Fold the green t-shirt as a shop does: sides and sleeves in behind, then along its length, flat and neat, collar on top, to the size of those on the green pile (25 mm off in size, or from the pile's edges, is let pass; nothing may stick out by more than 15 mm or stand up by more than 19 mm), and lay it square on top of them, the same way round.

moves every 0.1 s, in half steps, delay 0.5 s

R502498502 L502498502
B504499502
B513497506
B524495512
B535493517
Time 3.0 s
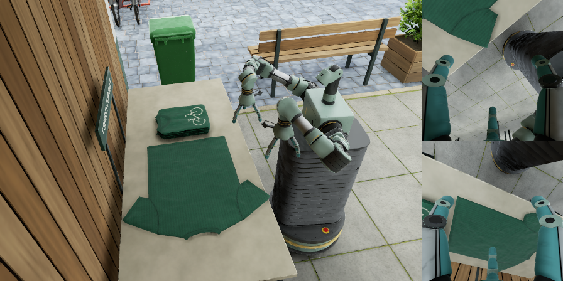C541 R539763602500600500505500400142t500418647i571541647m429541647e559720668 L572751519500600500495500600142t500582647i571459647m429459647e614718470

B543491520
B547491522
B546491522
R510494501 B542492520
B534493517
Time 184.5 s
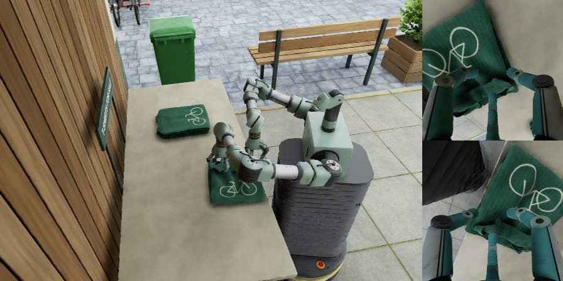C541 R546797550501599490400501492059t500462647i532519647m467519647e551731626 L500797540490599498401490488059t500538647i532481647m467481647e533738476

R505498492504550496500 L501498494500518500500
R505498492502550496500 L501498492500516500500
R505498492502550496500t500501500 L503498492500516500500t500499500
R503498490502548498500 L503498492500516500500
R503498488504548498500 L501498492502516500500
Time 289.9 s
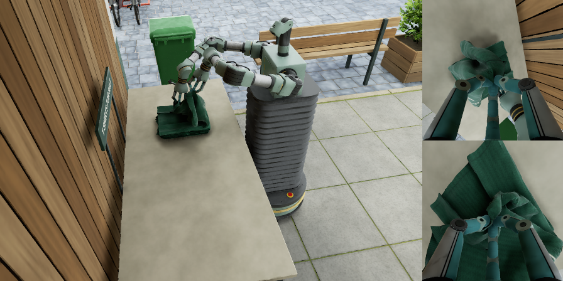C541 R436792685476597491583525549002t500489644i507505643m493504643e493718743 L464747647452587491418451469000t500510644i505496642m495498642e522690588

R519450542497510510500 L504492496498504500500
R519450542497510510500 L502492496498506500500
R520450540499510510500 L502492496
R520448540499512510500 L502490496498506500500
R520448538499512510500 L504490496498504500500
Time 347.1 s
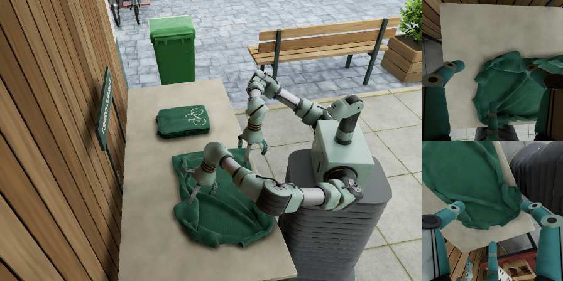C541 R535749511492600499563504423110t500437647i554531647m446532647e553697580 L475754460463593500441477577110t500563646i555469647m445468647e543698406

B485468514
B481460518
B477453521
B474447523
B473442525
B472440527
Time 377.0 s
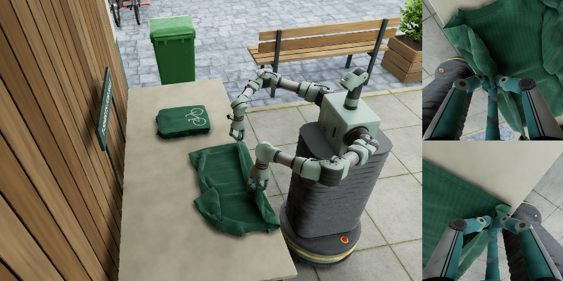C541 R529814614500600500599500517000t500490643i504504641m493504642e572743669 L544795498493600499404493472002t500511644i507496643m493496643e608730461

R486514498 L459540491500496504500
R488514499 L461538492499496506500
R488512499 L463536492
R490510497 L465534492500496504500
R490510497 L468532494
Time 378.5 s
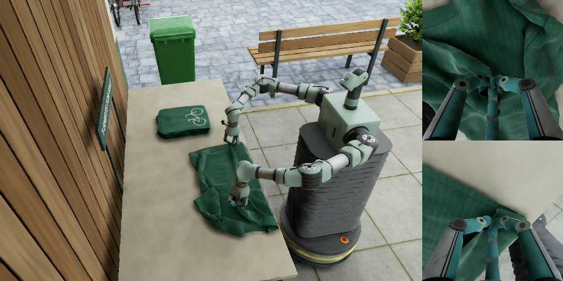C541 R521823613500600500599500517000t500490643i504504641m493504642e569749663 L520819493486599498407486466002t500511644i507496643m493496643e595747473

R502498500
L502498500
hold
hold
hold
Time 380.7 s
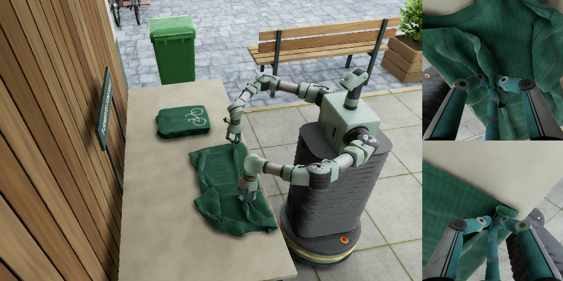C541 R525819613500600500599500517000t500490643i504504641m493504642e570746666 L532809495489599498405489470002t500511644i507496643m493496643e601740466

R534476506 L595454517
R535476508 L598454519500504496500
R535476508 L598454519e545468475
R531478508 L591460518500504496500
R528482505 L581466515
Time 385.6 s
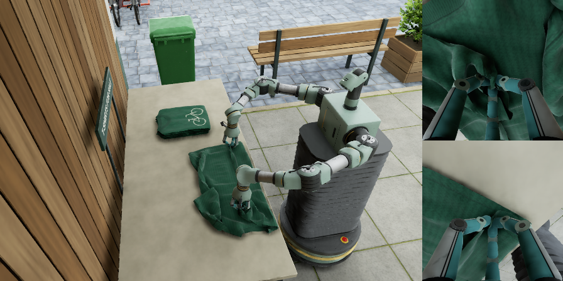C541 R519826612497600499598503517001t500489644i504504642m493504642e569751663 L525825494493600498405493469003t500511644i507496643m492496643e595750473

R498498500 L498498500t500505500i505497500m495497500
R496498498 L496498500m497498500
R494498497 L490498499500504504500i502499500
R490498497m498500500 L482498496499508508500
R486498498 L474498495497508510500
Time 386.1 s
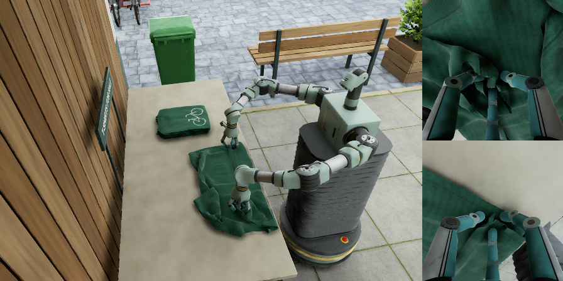C541 R518826612496600499598504517033t500475647i521512647m480512647e568751663 L524825493493600498405493470034t500525647i522488647m478488647e594750474

R484498496 L470496495497504512500
R484498496 L470496495496502514500
R484498496 L470496495496500514500
R484496498m500499500 L470496495496500514500
R484496496 L470494495496500514500
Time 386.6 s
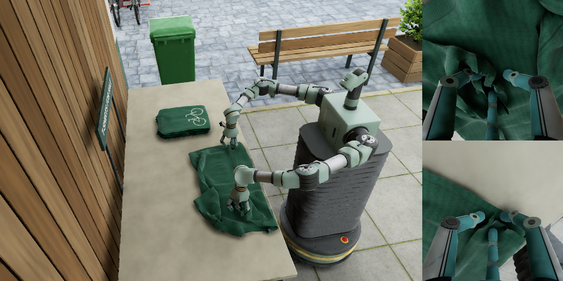C541 R517826612497600499598504517033t500475647i521512646m479513647e568752661 L522826493492600498405492471044t500530647i526485646m474485647e593751475

R482496498 L470494495498500514500
R482498498 L470496495499500512500
R482498498m501499500 L470496495497500512500
R484498496 L470496495497500512500
R484496496m501499500 L470496495496500514500
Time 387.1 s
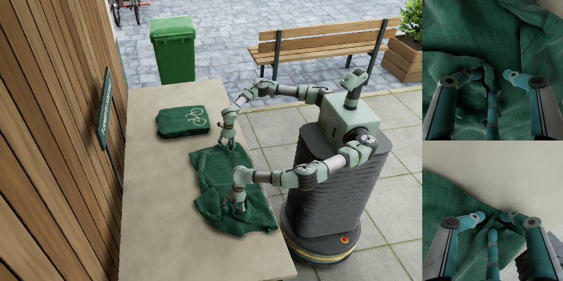C541 R513826611497600499598503517034t500475647i521512646m478513647e567752658 L515825492484599496405483473044t500530647i526485646m474485647e592752477

R484496496 L470496495496500514500
R484496496 L470496495496500514500
R486498496 L472496497496500514500
R490498499
L492496499
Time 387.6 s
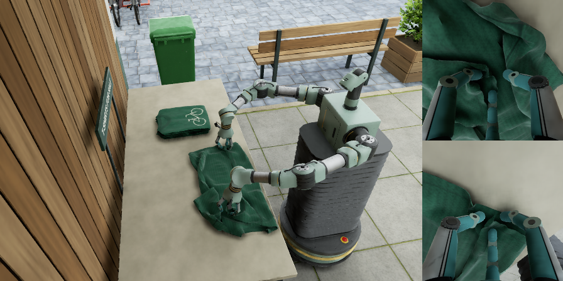C541 R509826611497600499598503517033t500475647i521512646m479512647e566752655 L508825491476597494407475474044t500530647i526485646m474485647e591753479

hold
Rm500501500
hold
hold
hold
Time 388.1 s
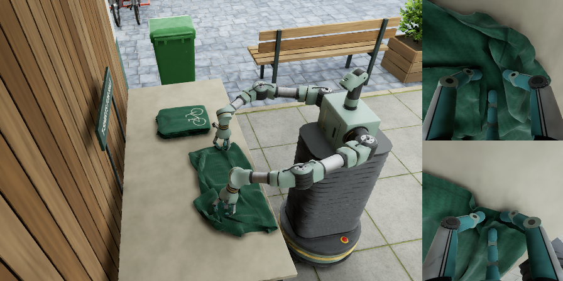C541 R506826610497600499598503517033t500475647i521512646m479512647e565753651 L502825490468594492409467474044t500530647i526485646m474485647e590755481

Rm500499500
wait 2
R502488500 L504486498
R500476500t500499500m499500500 L502474498t500501500i501500500m499500500
R498464500 L500460496
R498456500i501501500m499501500 L499452494t500502500i502499500m498499500
R498452500t500499500 L499446492
R498448500t500496500i504502500m497502500 L501442492t500504500i503498500m497498500
R496444500500500504500 L505438491502500500500t500504500i503498500m497498500
R496440502499500506500t500496500i504502500m496502500 L508436487502502498500i503498500m497498500
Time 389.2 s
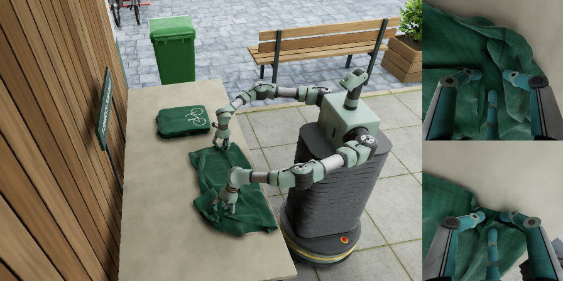C541 R505825610497600499598504517033t500475647i521512646m479512647e565752651 L501824489467594492410466474045t500530647i526485646m474485647e590754481

R493440505499500508500t500496500i504503500m496502500 L512434483t500505500i504497500m496497500
R491438509499500510500m496502500 L514430479i503498500
R490438515499500510500t500495500i505503500m495503500 L517430476t500506500i505497500m495497500
R488436519499500512500 L521432474500500498500t500503500
R487438523499500512500t500494500i505503500m495503500 L523432472500502498500t500506500i506497500m494497500
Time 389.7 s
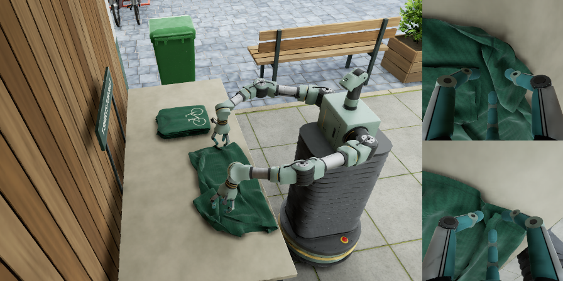C541 R504816610496600499598504517040t500472647i524514646m476514647e565747650 L501814488467594492410466474052t500534647i529483646m471483647e590749481

R487440527499500510500t500496500i503502500 L525436471t500503500i503498500m497498500
R487444527499500510500t500495500i505503500m495503500 L528438469502502498500t500506500i506497500m494497500
R485448528499500510500 L530444469t500503500i503498500m497498500
R485452528497500510500t500495500i505503500m496502500 L530448469t500506500i506497500m495497500
R487456527m497502500 L529454473500500498500t500503500i503498500
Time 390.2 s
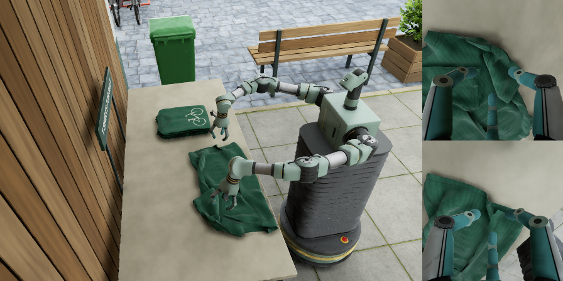C541 R502805612490599498598510517053t500466647i530517646m470517647e566741653 L503801484467594493409467475065t500541647i535480647m465480647e592742478

R489462525499500506500t500496500i503502500m496502500 L529460473500500498500t500505500i504498500m496498500
R491468523499500506500i502501500 L527466479m497498500
R494478515m498501500 L520476484i502499500
R497486510
hold
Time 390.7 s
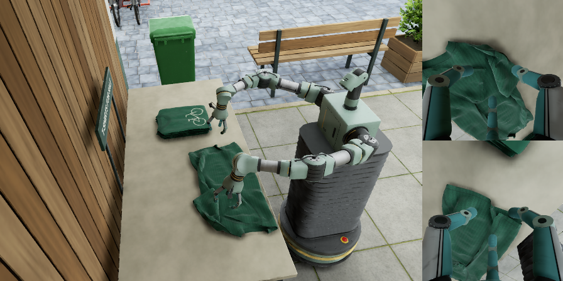C541 R498794617483598497597517517066t500459647i536521646m465520647e568736657 L507790478469595494408468475079t500548647i541476647m459476647e597735473

hold
hold
hold
hold
hold
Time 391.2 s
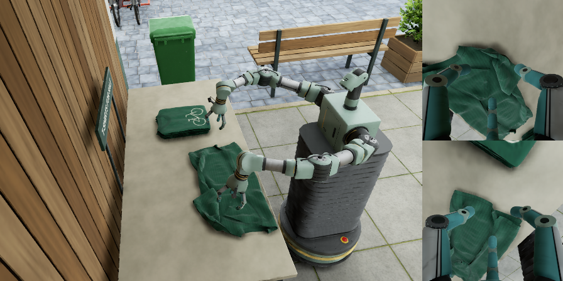C541 R496789621480598496596521517073t500455647i538522646m461522647e570733659 L511784474469595495408469475088t500552647i545474647m455474647e600731470

R504498500
R506498501
hold
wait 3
B505500500
B513500500
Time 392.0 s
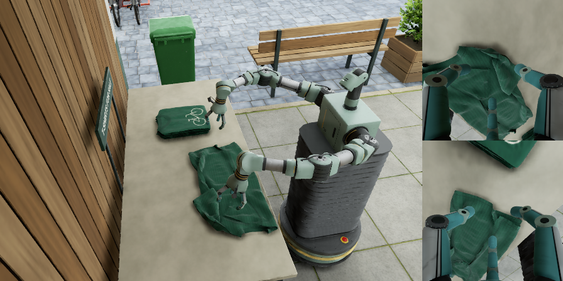C541 R496789621480598496596521517074t500455647i538522646m461522647e570733659 L511784473469595495408469475088t500552647i545474647m455474647e600731470

B522500501
B530499501
B537499501
B543499501
B546500501
B547500501
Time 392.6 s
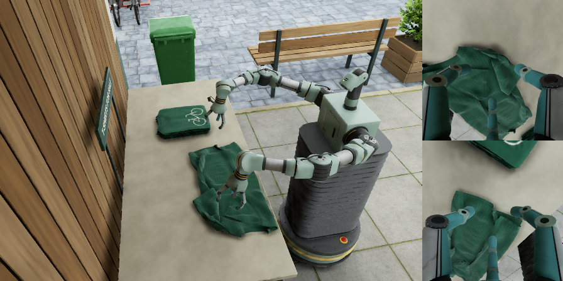C541 R495788621479598496596521517074t500455647i539522646m461522647e567733658 L510783473469595494408469475088t500552647i545474647m455474647e598731470

B546500501
B543499502
B539499501
B533499501
B526500501
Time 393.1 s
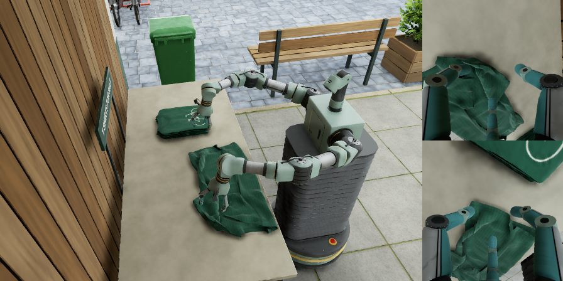C541 R473789617480598496596521517074t500455647i539522646m461522647e547733655 L489784470470595494408469475088t500552647i545474647m455474647e578732467

B517500501
B508500500
hold
hold
hold
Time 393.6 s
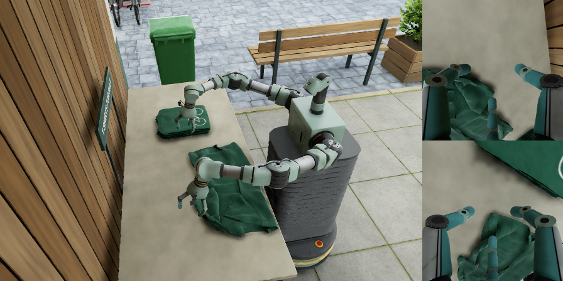C541 R451789613480598496596521518074t500455647i539522646m461522647e525733652 L467784465470595494408469475088t500552647i545474647m455474647e557731462

hold
hold
hold
hold
hold
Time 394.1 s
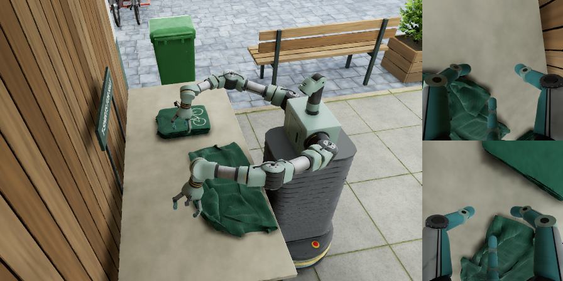C541 R447788612479598496596521518074t500455647i539522646m461522647e520733651 L464783464469595494408469474088t500552647i545474647m455474647e553731461

hold
hold
hold
R504498500502494500500 L505498507498506500500
R504498498502488500500 L511498511498510498500t500499500i499501500m501501500
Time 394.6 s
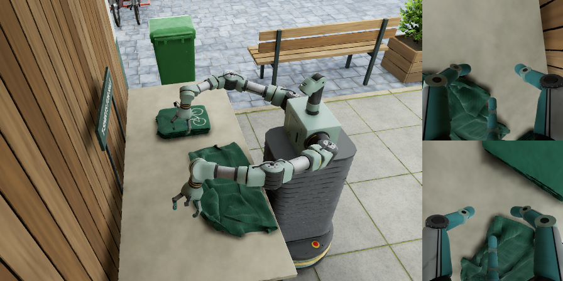C541 R447789611480598496596521518074t500455647i539522646m461522647e520733650 L463784464470595494408469474088t500552647i545474647m455474647e552731462

R506496499504482500500 L514496516496516498500i499500500
R506496499504480500500 L516496518496518498500i499501500
R506498497504476500500 L516498520496522498500
R506498497504474500500t500501500i499499500m502499500 L516498520496522496500
R506500497504472500500m501500500 L516500522496524496500t500499500
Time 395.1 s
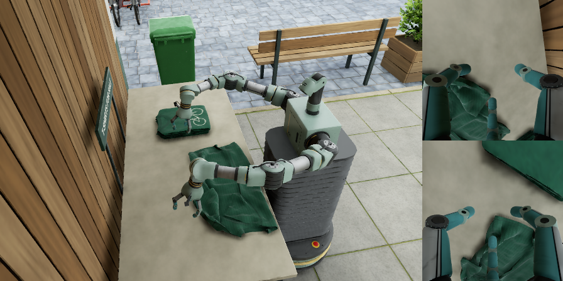C541 R447789612480598496596521518074t500455647i539522646m461522647e520733651 L463784465470595494408469475088t500552647i545474647m455474647e552731462

R506500497504472500500 L517500524496526496500i499500500
R506500497506472501500 L517500526496528496500t500496500i494503500m506503500
R506500497506470501500 L519498526494528495500t500498500i499500500m502501500
R507500495506468499500 L519500526494528495500t500496500i495503500m505503500
R506500497506466499500t500501500i499499500m501499500 L519500528494530495500t500499500i501499500m499500500
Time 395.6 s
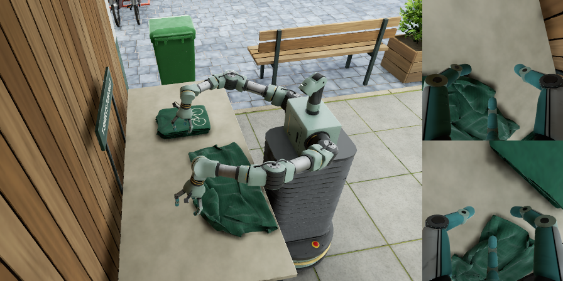C541 R447789611480598496593520532073t500455647i538522646m461522647e520733650 L466784468471595496405470487086t500552647i544475647m456474647e554730461

R509502495506464499500i499500500 L519502530494532495500t500500499
R509502495506462501500 L519502530494534495500t500501500i501499500m499499500
R509502495506462501500t500501500 L520502533494534495500
R509502495506460501500m501499500 L520502533495534493500t500499500i499501500m502501500
R507504495508460501500t500501500 L520504533495536493500m501500500
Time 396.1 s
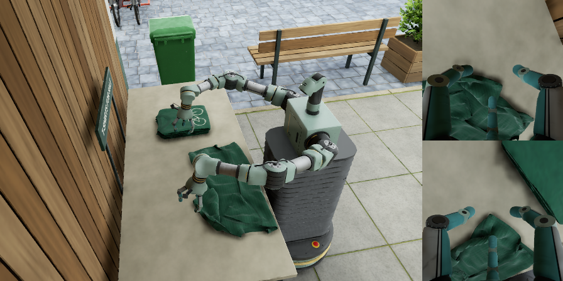C541 R448789610481598496584519551072t500456647i538522646m462522647e520733650 L469784473473596498404473506079t500548647i541476647m459476647e554730460

R507506493508458501500i499499500 L520504534493538493500t500499500
R507506493508458501500t500501500 L520506534493538493500t500496500i495503499m505503499
R509506493508458501500m501499500 L520506534492538495500t500498500i499501500m501501500
R509506493508456499500t500501500m501500500 L522506535492538495500t500495499i495503499m505504499
R509506491508456499500 L522506535493540493500t500499500i499500500m500501500
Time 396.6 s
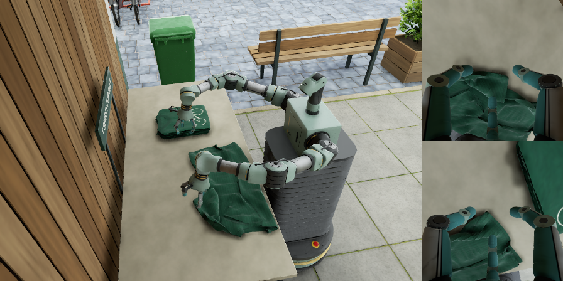C541 R449790609482598495569516571070t500457647i537522646m463521647e520733650 L472785479476597500407477528080t500548647i541476647m459476647e555729460

R509508491508454499500t500501500i499499500m501500500 L522508537493540493500i500500501m499500500
R509508491508454501500 L520508536493540493500i501499501m499499501
R509510491508454501500t500505499i495497499m506496499 L518508536493542493500
R509510491508454501500t500501500i499500500m501499500 L518508536493542493500i499501500m501500500
R509510489508454501500 L520508536493542493500t500496500i494504499m506503499
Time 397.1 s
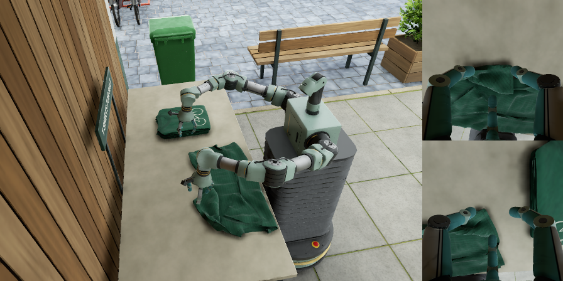C541 R450792608483599496546512588068t500458647i536521647m464521647e520733649 L476787485480598501416483552072t500545646i538478646m462478646e554728461

R509510489508454501500t500499500i501501500m499501500 L520510536495540493500t500498500i499501500m502501500
R509510489508454499500 L518510536495540493500t500495500i495503499m506503499
R509510491508456499500t500501500i499500500m501499500 L518510536493540493500t500499500i499500500m501500500
R509510491508456499500m500499500 L518512536493542493500i501499500m499499500
R509510491508456499500t500500501i500500501 L516510534493540493500t500499500i501499500m499499500
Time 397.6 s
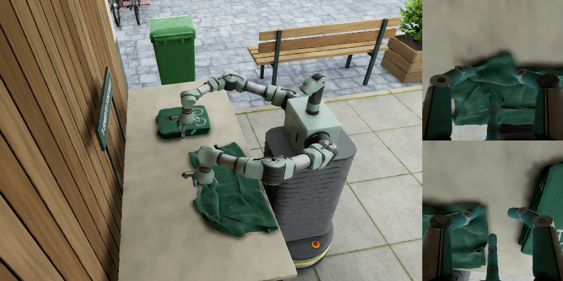C541 R451794606485599496516506599061t500461646i534519646m467519646e519733648 L479789492485599500433490574072t500544646i538478647m462478647e553727463

R509510491506454499500t500504499i496497499m505497499 L516510534494540495500t500499500m499500500
R509510489504454496500t500502500i498499500m501500500 L516512534496538496500t500499500
R509512489504456496500t500505499i495497499m505498499 L516514534498538496500t500496499i495503499m505503499
R509514489504456496500t500500501i500500501m501500500 L515516532500538496500t500498500i498501500m502501500
R509516489505458494500m500501500 L515516532500536496500t500495499i493504499m507504499
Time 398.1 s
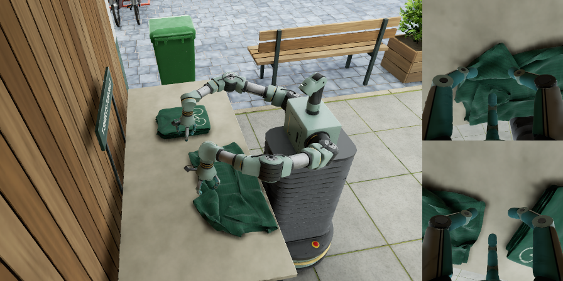C541 R452796604486599497485501599062t500461646i534520646m466519647e519733646 L482791499490599499456496590063t500541646i534480646m466480646e551726466

R507516491505458494500t500499500i501500500m499501500 L515518530500536496500t500499501i499501501m500500501
R507516491503460494500m499500501 L513518530498534496500t500496499i495503499m505503499
R509516491502460496500t500502499i499499499 L513520528498534496500t500500501i501500501m499499501
R509516489502462496500t500505499i495497499m505497499 L511520527498532496500
R509518489502464496500t500502500i499499500m501499500 L511520527500532498500i501500501m499500501
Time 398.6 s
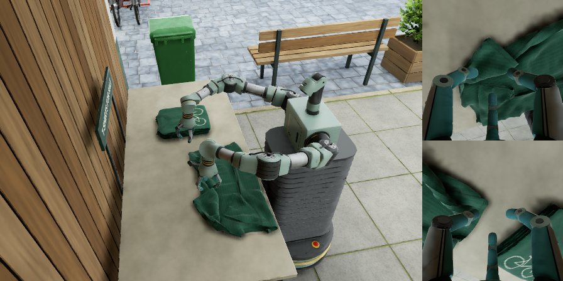C541 R454799602489599497456498590054t500465646i530518646m470517646e518734644 L485794506493600499481500598058t500537646i532481646m468481646e549727469

R507516489504464496500t500503499i495497499m506497498 L511518525500530498500t500499500
R507516491504466496500t500499501i501501501m499501501 L511518525500530498500i499500500m501501500
R507516491504468496500 L511518523498528496500t500498500
R507516491502470496500i501501501m499500501 L510518521498526496500i499500500m501501500
R507516491502470496500t500501500m499500500 L508518521498526498500t500496499i494503499m506503499
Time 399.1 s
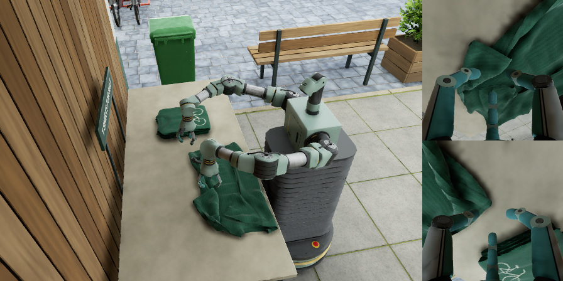C541 R455803600493600497433498574054t500465646i530517646m470517647e517736642 L487799512496600500505500600053t500535647i530483646m470483646e547728471

R507514491502472496500i499499500m502499500 L508516519500524498500t500499500i499501500m501500500
R507514491502474496500m501500500 L508516519500524498500t500499500
R507512493502476496500t500501500i499499500m502499500 L508514517500520498500i501500500m499499500
R507512493502476496500m500500499 L508514517500520498500
R507510493502478498500m499500500 L506512515500518498500
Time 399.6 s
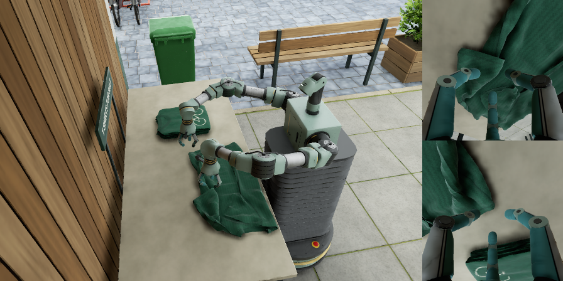C541 R456807598497600498418498557051t500466647i529517647m471517647e516738639 L489803516498600500525501597051t500534647i529483647m471483647e545730474

Rm499500500
R504502498500492500500
hold
hold
L504498500
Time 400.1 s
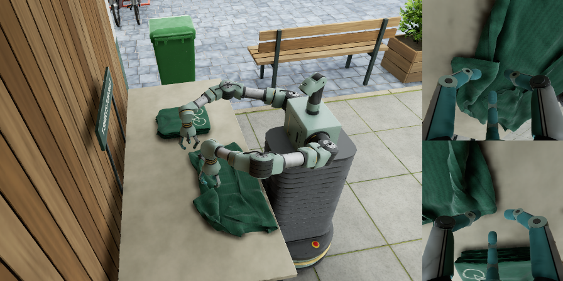C541 R456810596500600500409500541048t500468647i528516647m473516647e515740636 L490806520499600500539500592048t500532647i528484646m472484646e544732476

hold
hold
R504502500 L502502498500504500500
R504506500500498500500 L504508498500508502500t500499500m500501500
R504512500 L504514498498512502500t500496499i495503499m505503499
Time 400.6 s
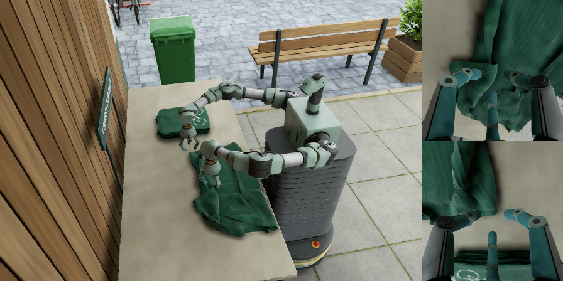C541 R457811596500600500406500535048t500468647i528516647m472516647e515741635 L490807521500600500544500590047t500532647i527484646m473484646e543733476

R504514498 L504518496498514502500t500499500i500499500m500501500
R504518498500496500500 L504522496498518502500t500497499i496502499m504502499
R506520499 L504524496498520502500t500500501i500500501m501500500
R506522501500496500500 L505528494498522502500i501500501m499499501
R506524501500496500500 L507530495498522502500t500501500i501500500m499500500
R506526501500496498500 L507532495498524502500m499500501
R506526501500496498500 L507530495498524502500t500499500
